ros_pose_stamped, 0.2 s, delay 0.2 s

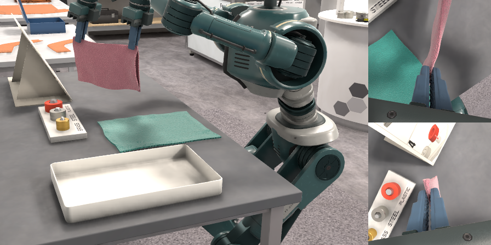R 580 -271 1033, 22 -20 -95, -65 -76 1, 5. L 421 -138 1030, 16 -13 -98, -64 -77 0, 4. Base. Camera 609 1356 1316, -22 -91 -34, -97 23 1
right_pose: {position: {x: 0.5799, y: -0.2714, z: 1.0328}, orientation: {x: 0.928, y: -0.340, z: 0.142, w: 0.056}}
right_gripper: {position: 0.0054}
left_pose: {position: {x: 0.4206, y: -0.1381, z: 1.0299}, orientation: {x: 0.934, y: -0.340, z: 0.100, w: 0.036}}
left_gripper: {position: 0.0037}
base: {forward: 0.0000, left: 0.0000, turn_left: 0.000}

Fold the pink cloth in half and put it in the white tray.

right_pose: {position: {x: 0.6186, y: -0.2236, z: 1.0320}, orientation: {x: 0.959, y: -0.220, z: 0.172, w: 0.044}}
right_gripper: {position: 0.0071}
left_pose: {position: {x: 0.4304, y: -0.1345, z: 1.0300}, orientation: {x: 0.970, y: -0.220, z: 0.103, w: 0.023}}
left_gripper: {position: 0.0005}
